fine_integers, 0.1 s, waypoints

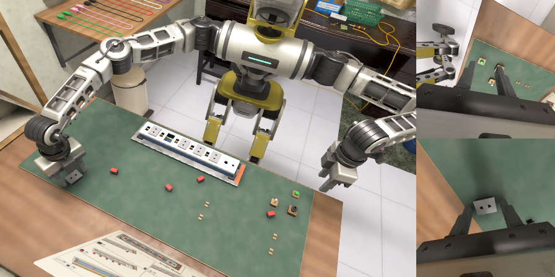R 572 -430 33, 0 0 -100, -94 33 0, 56. L 370 285 133, 0 0 -100, 100 7 0, 40. Base. Camera 824 10 728, -62 -11 -78, -31 94 11
57241,-43038,3312,-18151,25633,-12,5571,37031,28522,13273,21397,22977,32,3971,0,0,0

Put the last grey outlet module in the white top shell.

57247,-43023,3348,-18220,25633,-10,1571,37045,28539,13257,21438,22998,32,3971,-2,-3,2
